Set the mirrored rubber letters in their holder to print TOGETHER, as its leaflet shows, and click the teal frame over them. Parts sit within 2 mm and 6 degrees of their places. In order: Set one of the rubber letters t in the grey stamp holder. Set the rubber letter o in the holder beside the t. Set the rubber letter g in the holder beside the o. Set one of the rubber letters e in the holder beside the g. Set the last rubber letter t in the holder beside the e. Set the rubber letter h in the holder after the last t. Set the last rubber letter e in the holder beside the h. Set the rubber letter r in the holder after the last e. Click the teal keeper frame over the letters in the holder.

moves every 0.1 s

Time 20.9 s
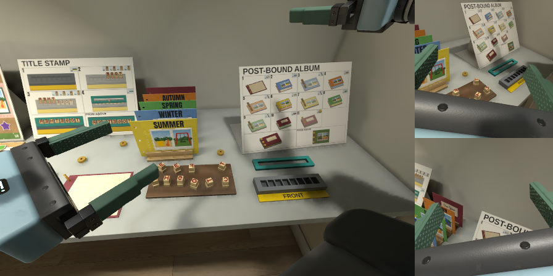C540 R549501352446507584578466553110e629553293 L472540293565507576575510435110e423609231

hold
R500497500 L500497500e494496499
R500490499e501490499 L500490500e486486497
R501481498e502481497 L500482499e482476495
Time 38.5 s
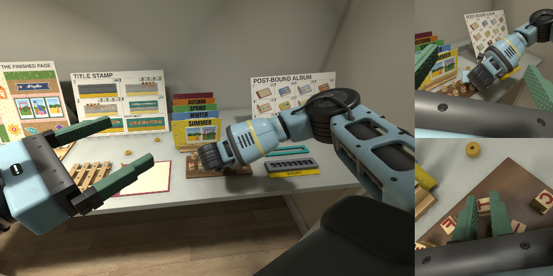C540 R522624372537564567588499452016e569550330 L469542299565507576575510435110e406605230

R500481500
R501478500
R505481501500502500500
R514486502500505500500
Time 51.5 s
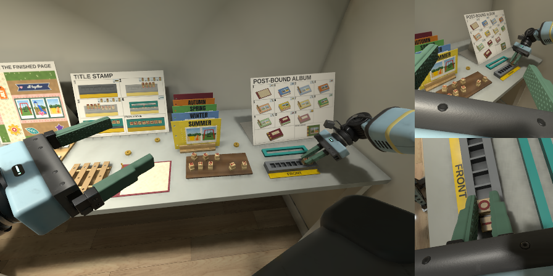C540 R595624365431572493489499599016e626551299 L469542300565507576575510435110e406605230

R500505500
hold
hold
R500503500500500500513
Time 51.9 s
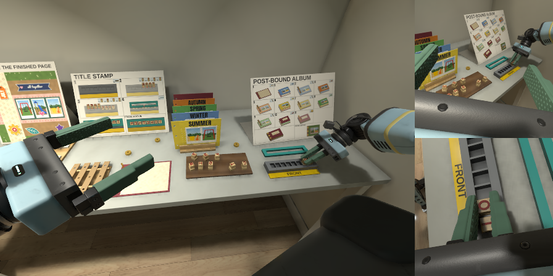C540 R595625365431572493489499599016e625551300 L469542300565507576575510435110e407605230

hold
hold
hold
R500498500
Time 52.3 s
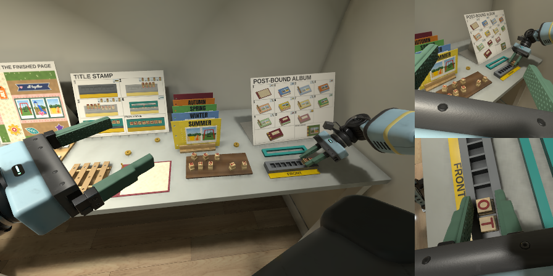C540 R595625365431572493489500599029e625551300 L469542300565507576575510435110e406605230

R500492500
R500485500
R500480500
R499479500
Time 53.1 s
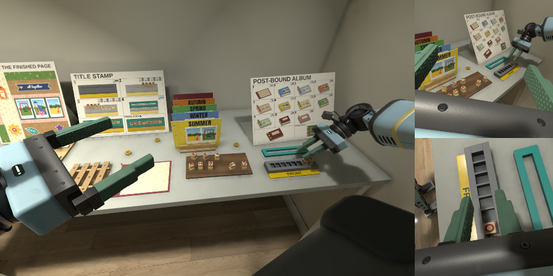C540 R588615365430571493489499599029e628549296 L469542300565507576575510435110e406605230

R456498499499502503500
R450497499499502504500
R447498498499501503500
R447499498500502502500
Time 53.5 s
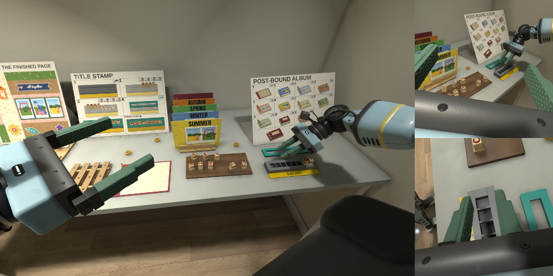C540 R564614364427568494492500600029e627549298 L469542300565507576575510435110e406605230

R447498498500502502500
R447498498500502503500
R447500498500502502500
R447501497500503501500e485497517
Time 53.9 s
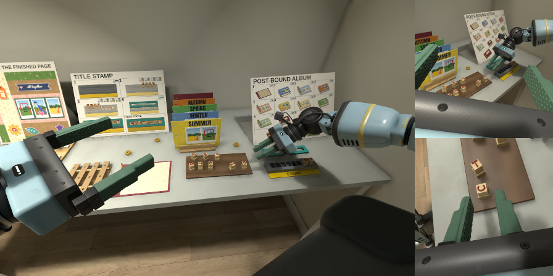C540 R541614363425566496495500600029e622549303 L469542300565507576575510435110e406605230

R447502497500503501500e481495520
R448502497500503501500
R448504497500503501500
R450505497500503501500
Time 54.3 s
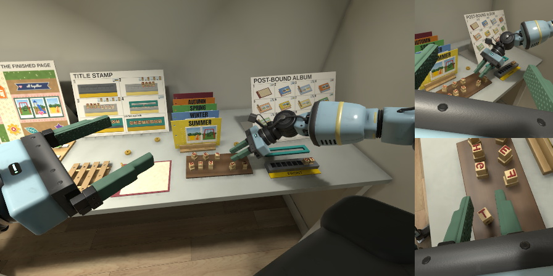C540 R519614361424565499499500600029e613547312 L469541299565507576575510435110e406605230

R455505498500503500500
R463504498500503500500
R473503498
R482503499
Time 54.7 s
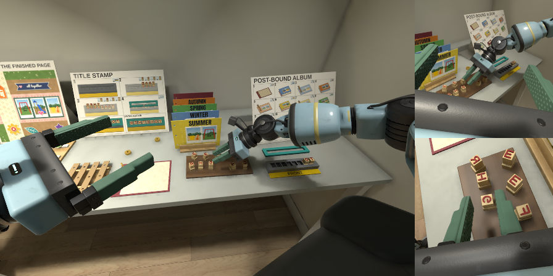C540 R505616360424565502502500600029e604547318 L469542299565507576575510435110e407605230

R491501500e493497504
Re498497501
hold
hold
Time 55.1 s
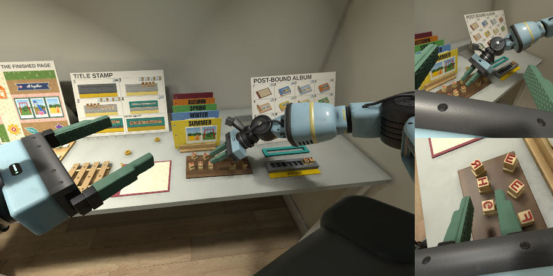C540 R503616361424565502503500600029e602547320 L469542299565507576575510435110e406605230

R500501500500501500500
hold
R499503500
R496508501
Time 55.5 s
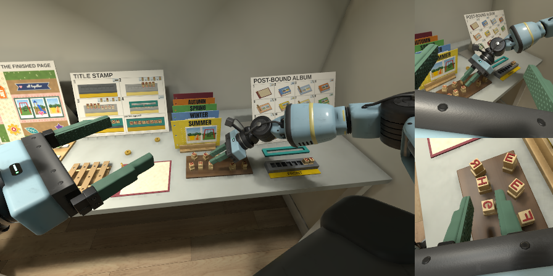C540 R502617361424565503503500600029e602547320 L469542299565507576575510435110e406605230

R494512501
R495515501
R498515501500501501500
R499511500
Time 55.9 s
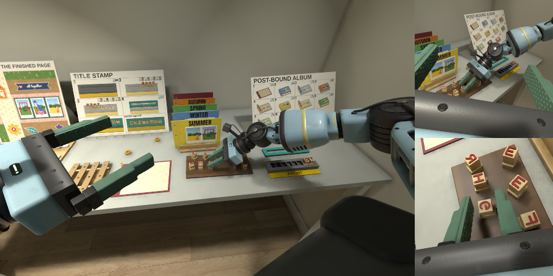C540 R501623361423564503504500600029e599551321 L469542299565507576575510435110e406605230

R500507500
hold
hold
hold
R500500500500500500481
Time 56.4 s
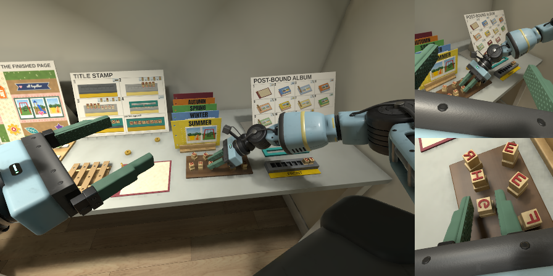C540 R501624361423564503504500600029e599552321 L469542299565507576575510435110e406605230

hold
hold
hold
R500495500
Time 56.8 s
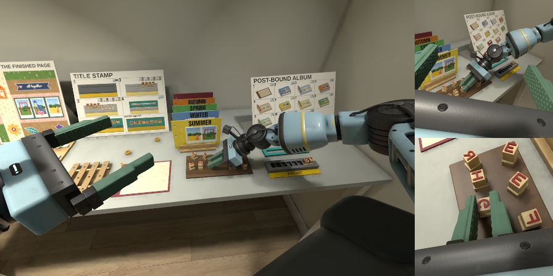C540 R501624361423564503504500600016e599552321 L469542299565507576575510435110e406605230

R500488500500500500493
R501482501
R501479500
R506479500500501500500
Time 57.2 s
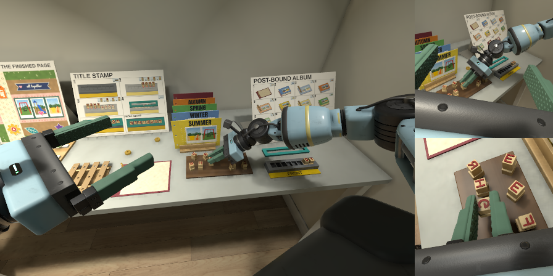C540 R501618361423564503504500600016e600548320 L469542299565507576575510435110e406605230

R515482502500504501500e514487492
R526483504499507502500
R536481507498510503500
R544480508498512503500
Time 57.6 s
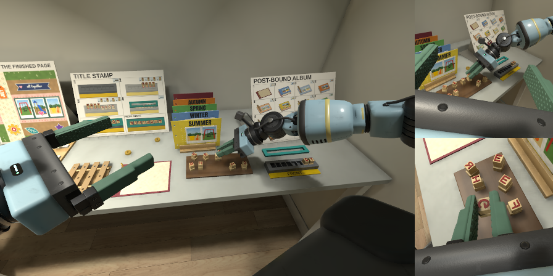C540 R509611362422562509512501599016e610544314 L469542299565507576575510435110e407605230

R548478509499514502500e539502467
R549478510499516502500e537507464
R550479511498517502500
R549480512499518501500
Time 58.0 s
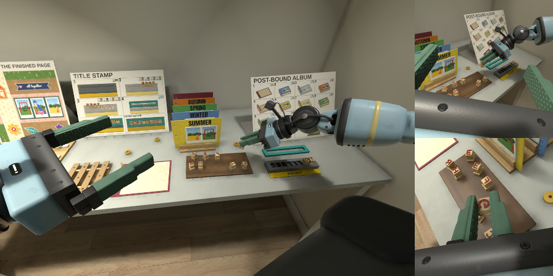C540 R532600367424559527536505593016e626546299 L469542299565507576575510435110e406605230

R547483512499519499500
R543484512499519499500
R540485511499519499500
R537487511499519498500
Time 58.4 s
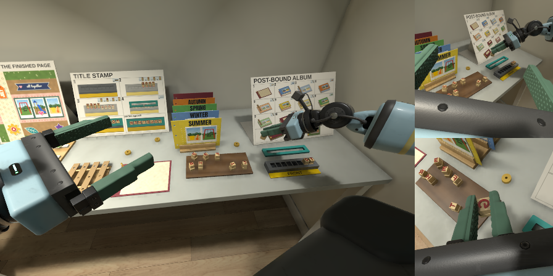C540 R551593372435560546561506579016e635550286 L469542299565507576575510435110e406605230

R534489510498519498500
R532491509498520498500
R529492508499520499500
R527493508499519499500e502507492
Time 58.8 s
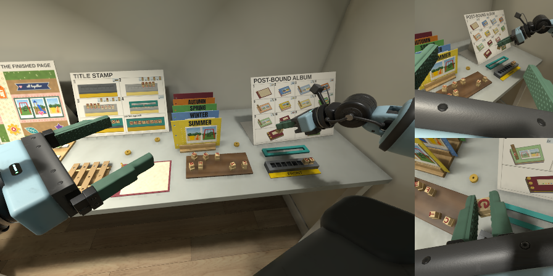C540 R565589376452563561581506559016e638551280 L469542299565507576575510435110e406605230

R525495507498519498500e502505495
R523496506498520498500
R521497504499520498500
R519498503499519499500
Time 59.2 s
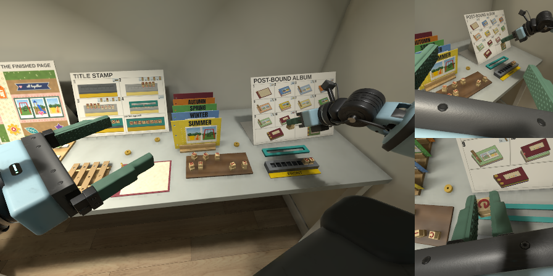C540 R575587378472566570594504533016e638552278 L469542299565507576575510435110e406605230

R518500503499519499500
R516501503499519499500
R515501502499519499500
R513502500499520499500
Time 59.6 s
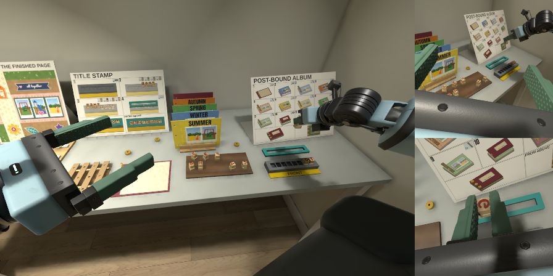C540 R583587379494567574600503505016e637551280 L469542299565507576575510435110e406605230

R512504499499520499500
R511506499499519499500
R510506499499519500500
R509507498499519500500
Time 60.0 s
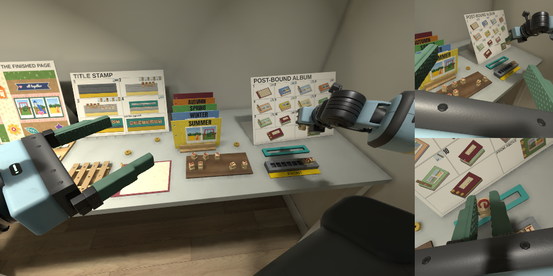C540 R587589379513568572598502480016e635549286 L469542299565507576575510435110e406605230

R507508497499519499500
R506510496499519499500
R506511496500519499500
R505512495500520500500
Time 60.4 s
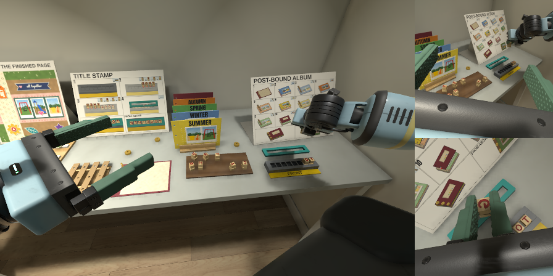C540 R591593377536568564587501450016e630547293 L469542299565507576575510435110e407605230

R504512493500520500500
R503513492500519499500e486494520
R503514492500519499500e484493520
R502514492500519499500
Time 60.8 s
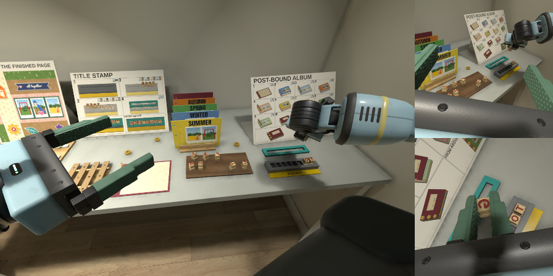C540 R592598374553568551568501427016e624544302 L469542299565507576575510435110e406605230

R502516491500519499500
R501517491500519499500
R501518490500519499500
R500517490500519499500
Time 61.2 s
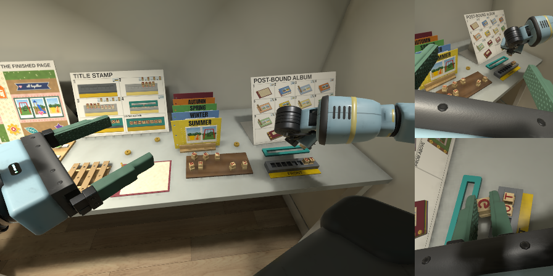C540 R593606370567566534545500411016e616544309 L469541299565507576575510435110e406605230

R500517490501519499500
R500516490500517499500
R500515491500514499500
R500512493500511499500
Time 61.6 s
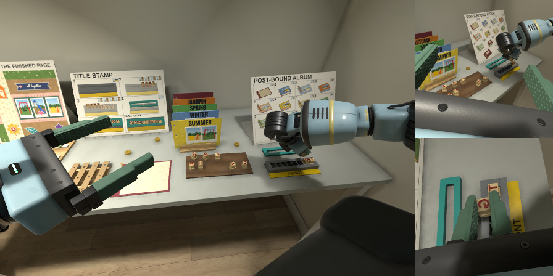C540 R593612366574565516521500402016e609546315 L469541299565507576575510435110e406605230

R499509494500509499500
R499506496500506499500
hold
hold
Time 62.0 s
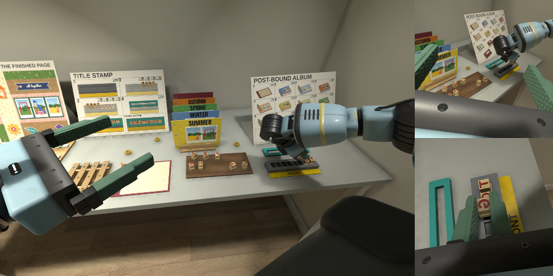C540 R593615364576564509512500401016e607548317 L469541299565507576575510435110e407605230

hold
hold
R501506500
R501511500
R501512500e495501503
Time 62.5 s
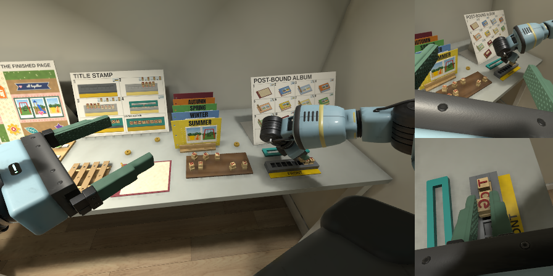C540 R593618364576564509512500401016e606548317 L469541299565507576575510435110e406605230

R500511500
R499510500
R500511499
R500509500
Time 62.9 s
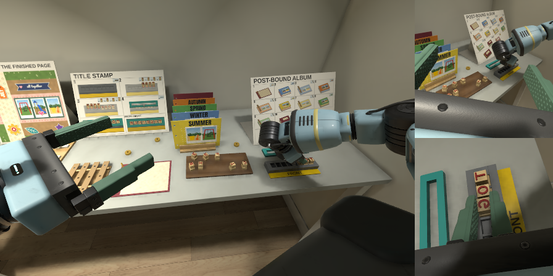C540 R593623364576564509512500401016e604550318 L469542299565507576575510435110e406605230

R500508500
hold
R500503500
hold
hold
